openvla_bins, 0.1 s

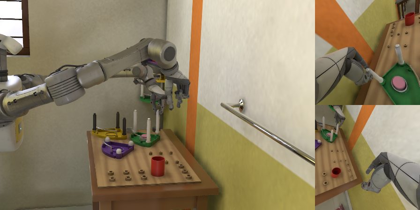R 65 0 1482, -3 98 22, 62 -15 77, 17, tips 15 27 134, 17 75 135, 7 47 80, -11 43 71. L 6 40 2124, -3 98 18, -83 -12 54, 3, tips 16 -37 134, 17 -63 135, 7 -48 68, -11 -47 60. Base. Camera 663, 3 -98 -22

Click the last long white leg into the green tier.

128 128 128 128 128 128 41 128 128 128 128 128 128 128 128 128 128 128 128 128 130 129 128 128 128 0 128 128 128 128 128 128 128 128 128 128 128 128 128 128 128
